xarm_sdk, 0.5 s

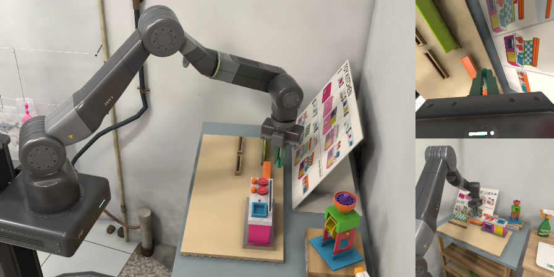R 618 279 88, 0 0 -100, 99 -12 0, 8. Base. Camera 803 -1018 1090, -24 78 -58, 95 30 0
arm.set_servo_cartesian([617.7, 278.6, 87.6, -179.9, -0.1, 83.1])
arm.set_gripper_position(59)
base.move(0.0, 0.0, 0.0)

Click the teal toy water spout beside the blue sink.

arm.set_servo_cartesian([613.5, 189.3, 155.6, -180.0, 0.1, 91.0])
arm.set_gripper_position(0)
